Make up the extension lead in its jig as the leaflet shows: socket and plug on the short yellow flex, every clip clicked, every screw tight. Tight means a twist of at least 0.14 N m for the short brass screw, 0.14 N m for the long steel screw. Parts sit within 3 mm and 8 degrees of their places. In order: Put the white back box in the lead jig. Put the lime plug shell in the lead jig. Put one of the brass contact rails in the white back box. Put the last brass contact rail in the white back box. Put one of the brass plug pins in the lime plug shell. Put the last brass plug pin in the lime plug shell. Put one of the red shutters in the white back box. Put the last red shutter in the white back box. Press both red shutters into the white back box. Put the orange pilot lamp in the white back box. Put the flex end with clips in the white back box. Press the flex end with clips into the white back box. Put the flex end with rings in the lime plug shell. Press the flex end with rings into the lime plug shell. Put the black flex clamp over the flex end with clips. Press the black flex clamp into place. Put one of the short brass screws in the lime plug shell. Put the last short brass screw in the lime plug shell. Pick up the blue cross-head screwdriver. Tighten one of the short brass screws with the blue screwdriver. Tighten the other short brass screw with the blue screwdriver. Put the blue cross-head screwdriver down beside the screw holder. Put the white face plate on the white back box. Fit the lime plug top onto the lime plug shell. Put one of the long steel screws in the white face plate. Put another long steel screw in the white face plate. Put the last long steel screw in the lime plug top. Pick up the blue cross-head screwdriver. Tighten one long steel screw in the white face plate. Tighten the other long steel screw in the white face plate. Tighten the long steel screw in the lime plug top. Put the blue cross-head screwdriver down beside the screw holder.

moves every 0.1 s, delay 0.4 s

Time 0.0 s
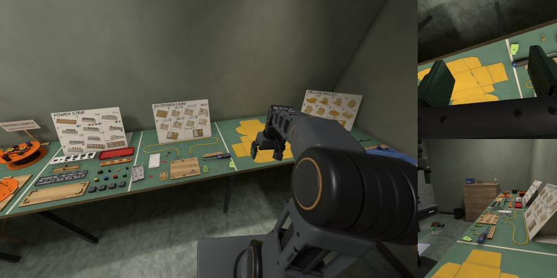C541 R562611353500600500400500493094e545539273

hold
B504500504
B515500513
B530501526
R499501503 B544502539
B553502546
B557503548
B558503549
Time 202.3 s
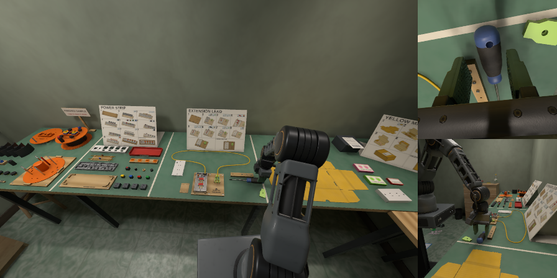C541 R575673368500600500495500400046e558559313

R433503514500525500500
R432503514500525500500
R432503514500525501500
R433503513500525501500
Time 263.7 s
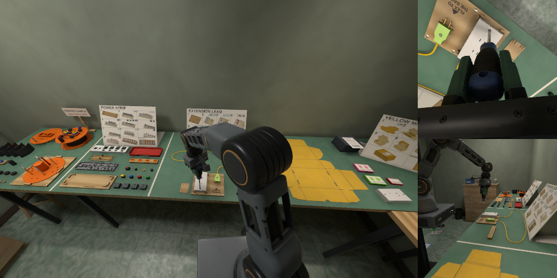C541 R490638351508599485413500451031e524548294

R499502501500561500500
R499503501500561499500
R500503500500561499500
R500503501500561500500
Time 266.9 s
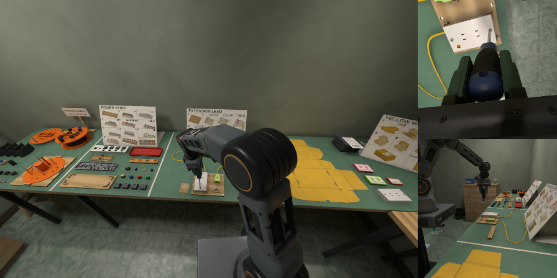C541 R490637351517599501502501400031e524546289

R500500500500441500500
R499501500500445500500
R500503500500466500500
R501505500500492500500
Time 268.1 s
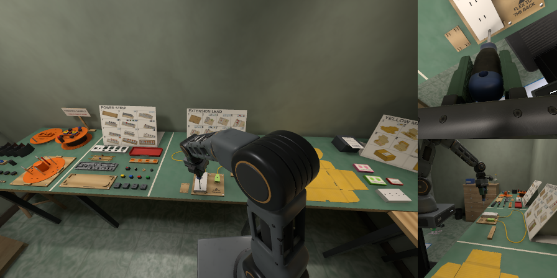C541 R490638351510599514582500443031e526544286

R500502500500561500500
R499502499501561500500
R499502499501561499500
R499502500500561500500
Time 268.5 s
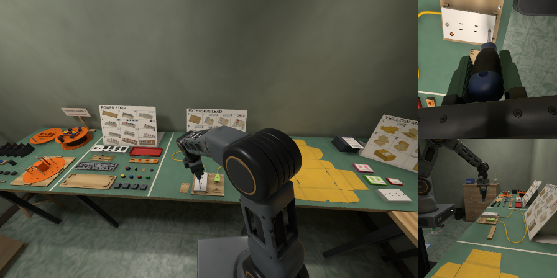C541 R490638351517599501506500400031e523546291

R499502500500561500500
R499502500501561500500
R499502500501561500500
R499502501500561500500
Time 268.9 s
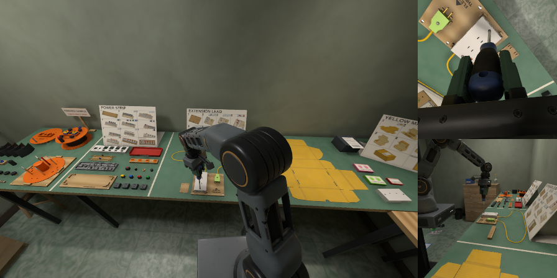C541 R490638351512599488426500432031e523548294

R499502501500561500500
R499502501500561499500
R499502501500561499500
R500503501500561499500
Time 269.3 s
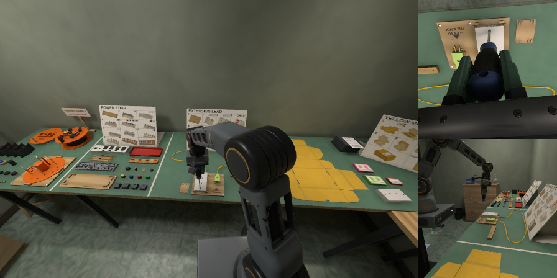C541 R489638351497599483401500515031e526547294

R500503500501561500500
R500503500501557500500
R500503501500537500500
hold
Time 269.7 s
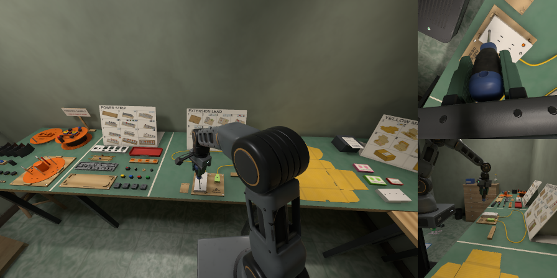C541 R489638351487599489441501580031e528545291

hold
hold
R499499500500495500500
R499496500500486500500
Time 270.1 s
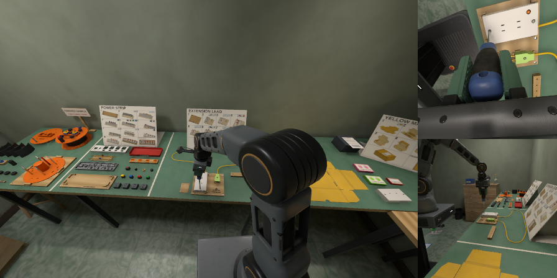C541 R489638351483599502513500599031e530543286

R500495499500468500500
R500497499500451500500
R500499500500443500500
R500500499500441500500
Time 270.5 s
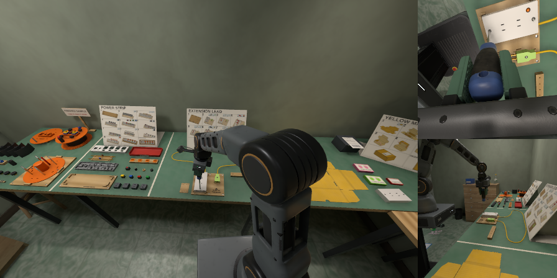C541 R489638351483599502510500599031e530543286

R501500499500441500500
R501500499500442500500
R501500500500442500500
R501500500499441500500
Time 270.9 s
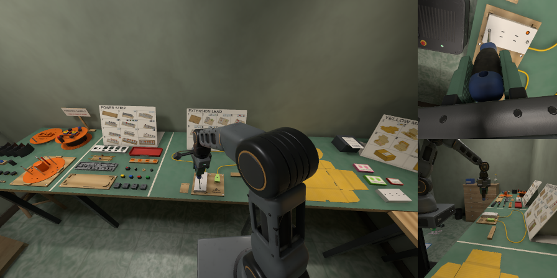C541 R489637351486599491449500586031e529544289

R501499500499441500500
R501500500500442501500
R501500500500442501500
R501500500500441500500
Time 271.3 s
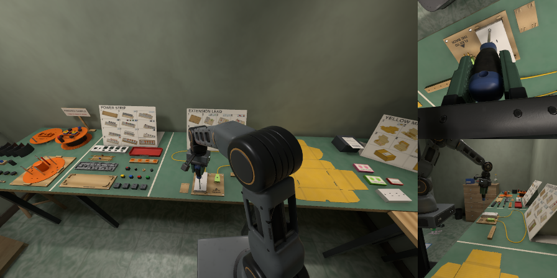C541 R489637350498599484401500516031e526546293

R501500501500441500500
R500500501500442500500
R500500501500442500500
R500499501500442500500
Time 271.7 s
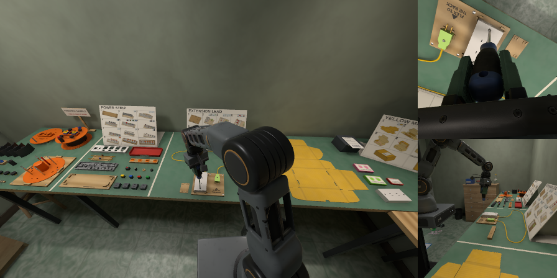C541 R490637351511599487424500435031e524547293

R501499500500441500500
R500500500500441500500
R500500501499442500500
R499500501499442500500
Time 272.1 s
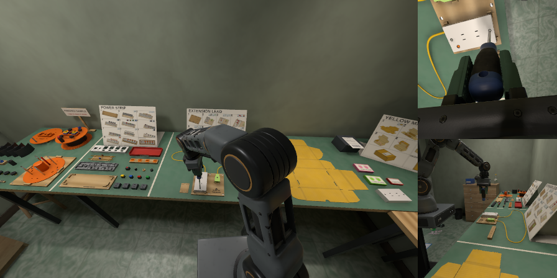C541 R490637351517599503513500401031e524545288

R500500501500441501500
R500500500500445501500
R500503500500466500500
R500506500500492500500
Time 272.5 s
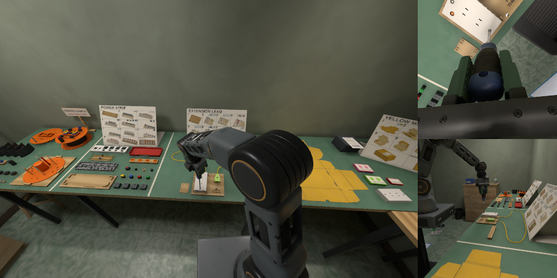C541 R490637351509599514584500446031e527543284

R500505500500523500500
R500503500500547499500
R500503500500558499500
R501503500500560500500
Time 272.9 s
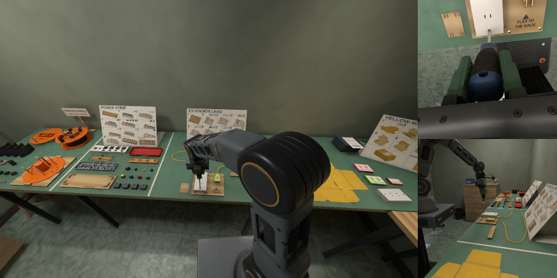C541 R490638351499599517600500506031e529542283

R501503499500561500500
R501502499500561500500
R500502499501561500500
R500502499500561500500
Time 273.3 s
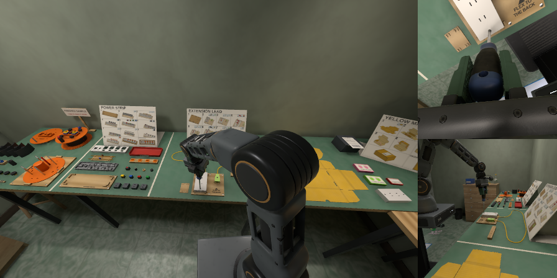C541 R490638351510599514582500442031e526544286

R500502500500561500500
R500502500500561500500
R499502499501561500500
R499502499501561499500
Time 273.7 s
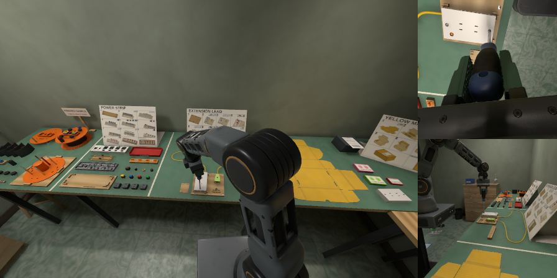C541 R490638351517599503518500402031e524546289

R499502500501561499500
R499502500500562500500
R499502500501561500500
R499502500500561500500
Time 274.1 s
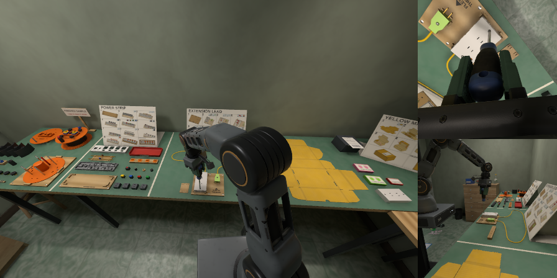C541 R490638350511599488426500432031e523548294

R499502501500561500500
R499502501500561500500
R499503501500561499500
R499503501500561499500
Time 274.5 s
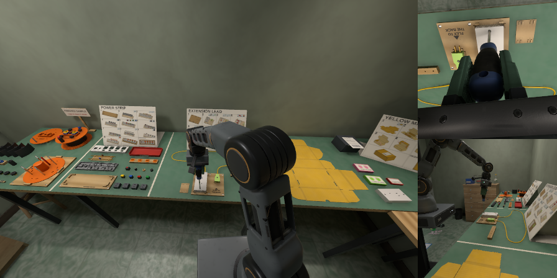C541 R489638350497599483401500515031e526547293

R500503501500561500500
R500503501500557500500
R500503501500537500500
hold
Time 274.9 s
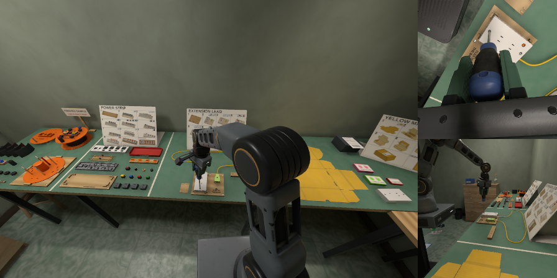C541 R489638351486599491450500587031e529544290

hold
hold
R500499500500495500500
R500496499500486500500
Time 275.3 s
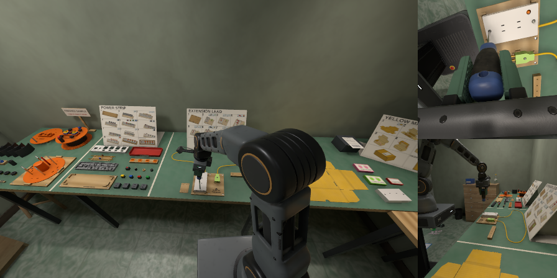C541 R489638351483599502513500599031e530543287

R500495499500469500500
R500497499500453500500
R500500500500446500500
R500500500500444500500
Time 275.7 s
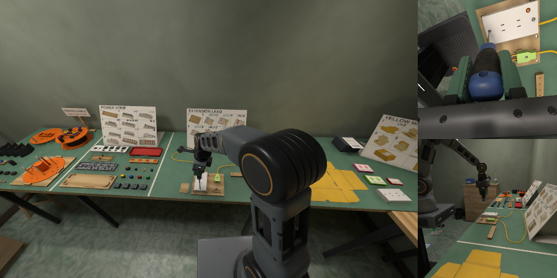C541 R489638351483598501510500599031e530543286

R500499499500444500500
R500500499500444500500
R501500500500444500500
R501501500499448500500
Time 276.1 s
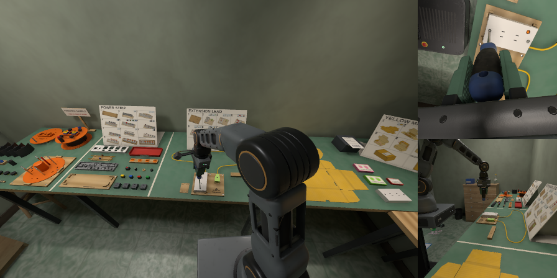C541 R489637351486599490443500582031e528545290

R501503500499467500500
R500506500500492500500
R500505500501523500500
R499503500501547500500
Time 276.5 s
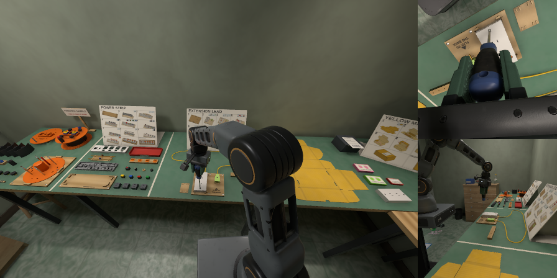C541 R489637350497599484403500522031e526546293

R499502501500558500500
R499502501500561500500
R500503501501561500500
R500503501501561500500
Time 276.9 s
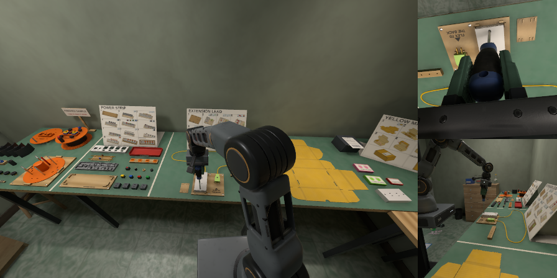C541 R489638351498599483401501517031e526547294

R500503501500561500500
R500503501500557500500
R500503500500536500500
R500503500500514500500
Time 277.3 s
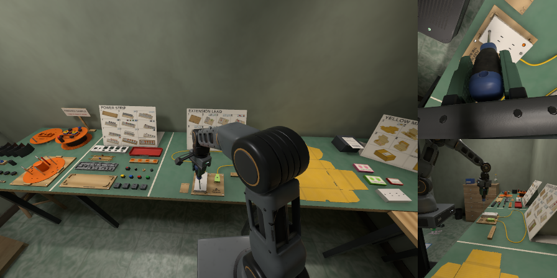C541 R489638351487599490441500581031e528545291

hold
hold
R500499500500495500500
R500496500500485500500
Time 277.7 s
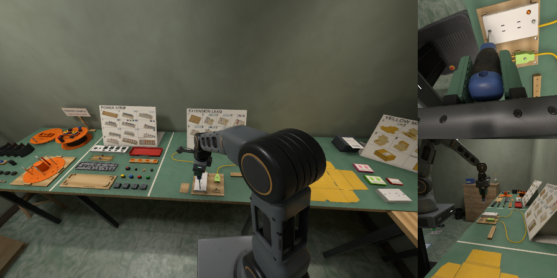C541 R489638351483599502512500599031e530543286

R500495500500467500500
R500497499500451500500
R500499499500444500500
R500500499500442500500
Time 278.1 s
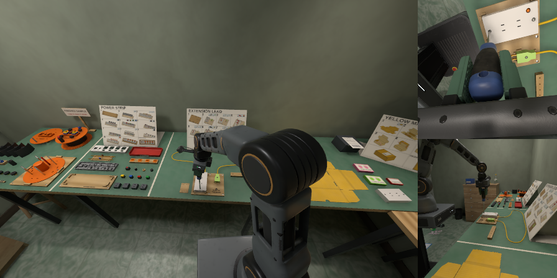C541 R489638351483599502510500599031e530543286

R501500499500441501500
R501500500499441501500
R501499500500442500500
R501500500500442500500
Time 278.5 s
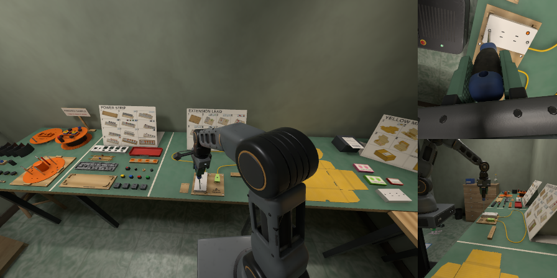C541 R489637351487599490440500580031e528545290

R501500500500442500500
R501500500500441500500
R501500500500441500500
R501500500500442500500
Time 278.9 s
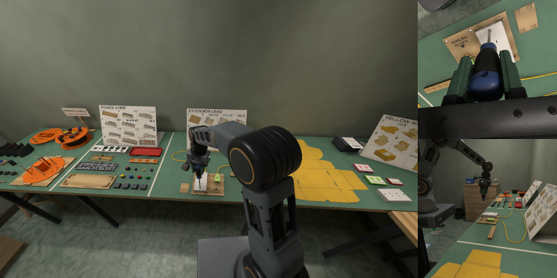C541 R489637350498599483401500515031e526547293

R501500501500442500500
R500500501499442500500
R500500501499442500500
R501500501500442501500
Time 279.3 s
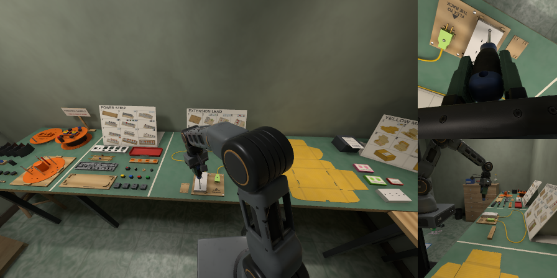C541 R490637350513599489433500426031e523547292

R500499500500441501500
R500499500500441500500
R500500501500442500500
R500500501500442500500
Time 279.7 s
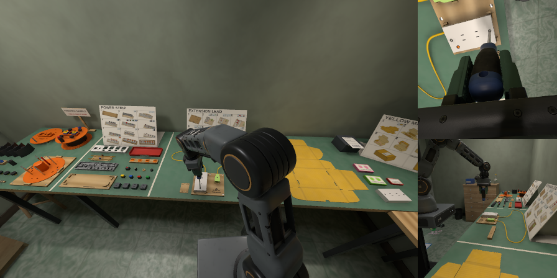C541 R490637351518598500502500400031e523546290

R499500501500441500500
R499500500499445500500
R500503500499466500500
R500506500500491500500
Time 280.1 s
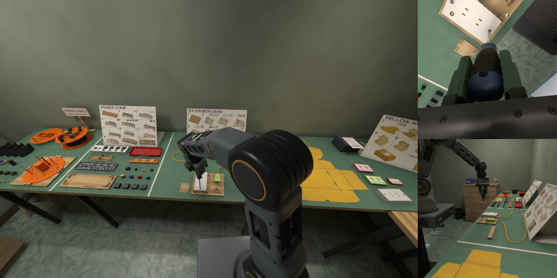C541 R490637351509599515584500446031e527543284

R500505500500521500500
R501503500500543500500
R501503500500553500500
R501503499500556500500
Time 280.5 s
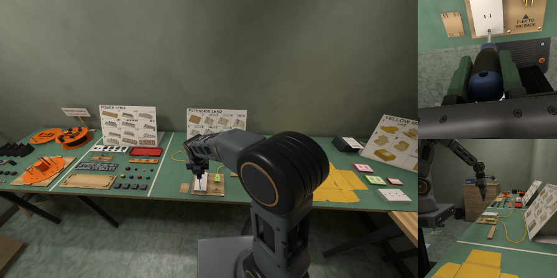C541 R490638351499599517600500505031e529542283

R500503499500557500500
R500503499500556500500
R500503499500556500500
R500503499500556500500
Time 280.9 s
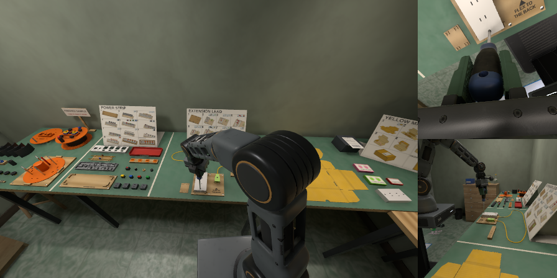C541 R490638351509599514585500448031e526544286

R500503499500557500500
R500503500500557500500
R500502499500556500500
R499502499501556500500
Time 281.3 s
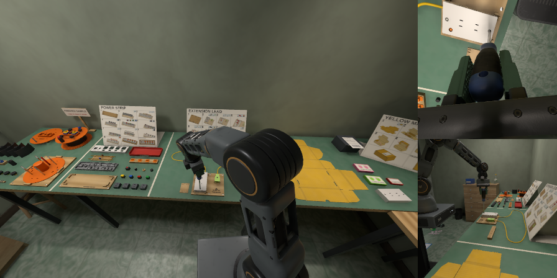C541 R490638351517599504520500402031e523546290

R499503499501557500500
R499503500500557500500
R499503501500557500500
R499503501500556499500
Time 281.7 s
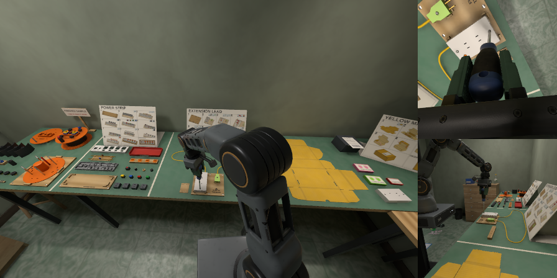C541 R490638350514599490442500419031e523547293

R499503500501556499500
R499503500501557500500
R499503501501557500500
R499503501500553500500
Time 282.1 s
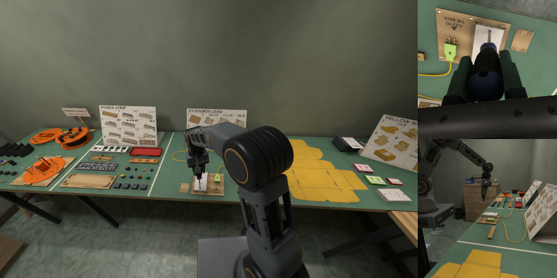C541 R489638351502598483401500487031e525547294

R499503501500534500500
hold
hold
R500503501500502500500
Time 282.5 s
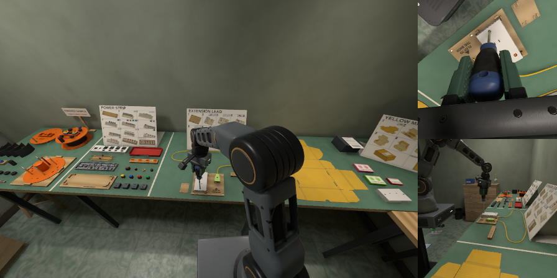C541 R489638351489599487422500563031e528545292

hold
hold
R500503500500513500500
R500503500500522500500
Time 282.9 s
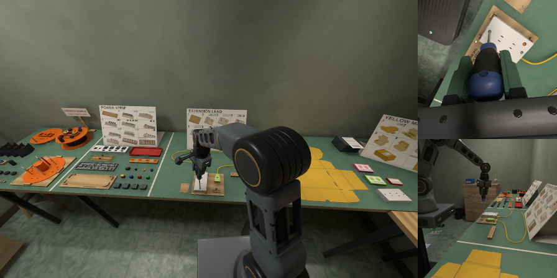C541 R489638351487598489436500577031e528545291

R500503500500517500500
hold
R500503500500503500500
hold
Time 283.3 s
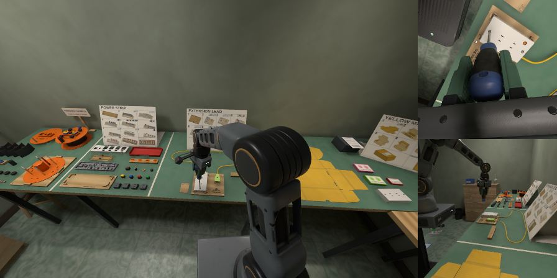C541 R489638351485598490445500584031e529545290

R500503500500503500500
R499503500500513499500
R499503500500521499500
R500503500500517500500
